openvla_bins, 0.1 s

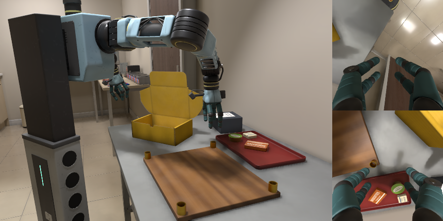R 188 43 1017, 8 96 25, -6 -25 97, 76, tips 19 -46 131, 19 47 131, -19 46 131, -19 -46 131. L -255 -76 1427, 24 91 33, -79 -1 61, 32, tips 19 24 131, 19 -24 131, -19 -24 131, -19 24 131. Base. Camera 401, -4 -97 -24

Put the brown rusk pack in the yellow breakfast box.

151 130 124 129 147 134 173 128 128 128 128 128 128 128 128 128 128 128 128 128 128 128 128 128 128 74 128 128 128 128 128 128 128 128 128 128 128 128 128 128 128
